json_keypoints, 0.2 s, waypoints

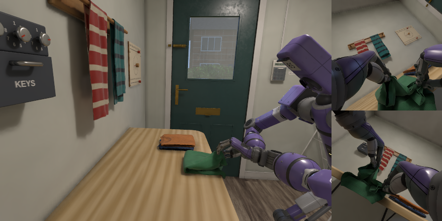R 511 -72 29, 89 21 -41, 40 7 91, 0, tips 14 41 124, 22 50 125, 4 52 127, -12 47 122. L 540 0 87, 74 -38 -55, -51 22 -83, 0, tips 12 -41 125, 21 -52 126, 4 -50 125, -13 -47 121. Base. Camera 760 788 449, 5 -98 -21, -100 -6 2
{"right": {"points": [404.6, -96.5, 77.6, 507.5, -72.3, 19.8, 515.4, -70.8, 38.1], "thumb": [13.6, 41.0, 124.4], "index": [21.6, 49.7, 125.5], "middle": [4.1, 51.9, 127.2], "ring": [-12.3, 46.8, 121.8]}, "left": {"points": [451.9, 46.4, 154.0, 535.4, 2.4, 79.2, 545.6, -2.0, 95.8], "thumb": [12.4, -40.8, 124.6], "index": [21.1, -51.8, 126.1], "middle": [4.3, -50.0, 125.3], "ring": [-12.7, -47.1, 121.1]}, "base": [0.0, 0.0, 0.000]}

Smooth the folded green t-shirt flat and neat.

{"right": {"points": [404.7, -96.4, 77.9, 507.5, -72.2, 19.9, 515.6, -70.7, 38.6], "thumb": [18.7, 70.6, 109.4], "index": [18.8, 30.8, 116.7], "middle": [4.9, 39.7, 120.1], "ring": [-12.5, 47.5, 121.7]}, "left": {"points": [459.1, 41.0, 165.5, 540.1, -1.2, 87.1, 550.9, -6.0, 103.3], "thumb": [18.6, -72.5, 108.9], "index": [19.1, -30.3, 115.9], "middle": [4.7, -42.3, 121.1]}, "base": [-0.1, 0.0, 0.000]}
